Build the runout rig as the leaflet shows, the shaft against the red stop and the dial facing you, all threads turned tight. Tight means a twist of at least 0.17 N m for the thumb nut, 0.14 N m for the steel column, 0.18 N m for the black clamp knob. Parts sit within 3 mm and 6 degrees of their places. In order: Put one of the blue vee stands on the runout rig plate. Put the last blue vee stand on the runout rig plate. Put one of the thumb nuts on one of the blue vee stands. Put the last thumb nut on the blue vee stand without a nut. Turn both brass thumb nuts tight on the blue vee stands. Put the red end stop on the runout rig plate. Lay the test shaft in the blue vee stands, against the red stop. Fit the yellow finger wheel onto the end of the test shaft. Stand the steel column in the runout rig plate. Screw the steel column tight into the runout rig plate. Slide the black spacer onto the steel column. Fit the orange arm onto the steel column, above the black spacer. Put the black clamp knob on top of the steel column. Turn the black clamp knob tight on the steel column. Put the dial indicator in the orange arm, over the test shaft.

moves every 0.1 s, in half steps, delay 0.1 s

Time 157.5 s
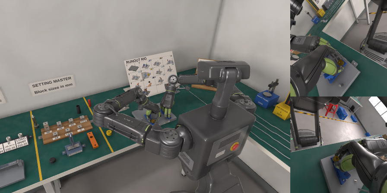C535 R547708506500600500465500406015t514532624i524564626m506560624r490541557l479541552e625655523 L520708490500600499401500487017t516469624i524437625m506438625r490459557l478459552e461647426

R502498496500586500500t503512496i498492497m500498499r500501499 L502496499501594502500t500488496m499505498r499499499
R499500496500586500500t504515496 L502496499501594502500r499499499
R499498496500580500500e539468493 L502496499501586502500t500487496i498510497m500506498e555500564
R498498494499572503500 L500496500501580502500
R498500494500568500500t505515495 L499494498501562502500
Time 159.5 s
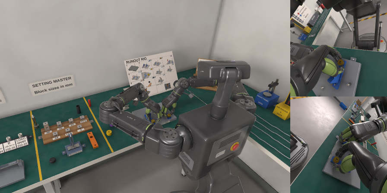C535 R547708506500600500417500444030t514524624i524569625m506569625r490540560l478540554e641653522 L520708490500600499402500519027t516474624i525431626m507433625r490458556l478458551e466650435

R499498498501416502500r500501504l500501503 L499498496501410502500t500502500r500501504l501502506
R501498497500420500500l500500503 L499498496501412502500i499501499r500500503l501501504e476468446
R502498499500428500500 L501498497502422499500r500500502l500500503e489450462
R502498499501434502500r500500502 L502498499502430499500i499500500r500500502l500500502
R503500501500440500500l500500501 L502498499500436500500r500500502e511434491
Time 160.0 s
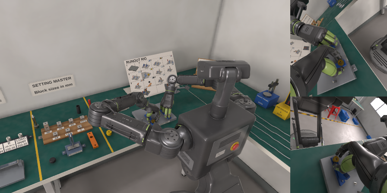C535 R547708506500600500476499403030t515524624i524569625m506569625r490541565l478540558e624657523 L520708490500600500418500443029t515475624i524431625m507431625r490460562l478460558e459640420

R500498500502448499500r500499501 L503496498500442500500r500500502
R502498499502452499500e452492493 L502498496500446500500r500500502l501500501e507474500
R502498499500448500500l501499501 L503498498500454500500r500500502e493516497
R499498498501436502500 L500498500500472500500
R496500498501430502500e442486485
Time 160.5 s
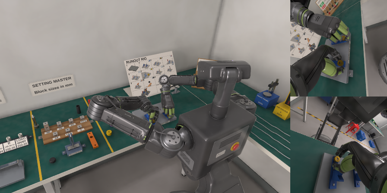C535 R548708506500600499528499404029t519525624i524569625m506569625r490540566l479539559e610657521 L520708490500600500454500411030t516476624i523430626m507431625r490460565l479461559e460631418

R493500497500454500500t493498500
Rt492495500
R497500502t494493501
Rt495492501
Rt496491501 L503498501
